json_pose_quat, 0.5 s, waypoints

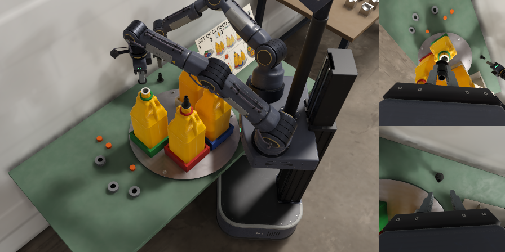R 565 -402 129, 0 0 -100, -36 -93 0, 42. L 591 9 462, 0 0 -100, 18 -98 0, 20. Base. Camera 346 1067 1620, 3 -58 -81, -100 -5 0
{"right": {"position": [0.565, -0.402, 0.129], "rotation": [0.002, -0.983, 0.185, 0.003], "gripper": 0.042}, "left": {"position": [0.591, 0.009, 0.462], "rotation": [0.001, -0.996, -0.092, 0.001], "gripper": 0.020}, "base": [0.000, 0.000, 0.000]}

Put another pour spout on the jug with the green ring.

{"right": {"position": [0.584, -0.402, 0.083], "rotation": [0.003, -0.984, 0.181, -0.001]}, "left": {"position": [0.588, -0.004, 0.459], "rotation": [-0.001, -0.996, -0.093, 0.002], "gripper": 0.000}}
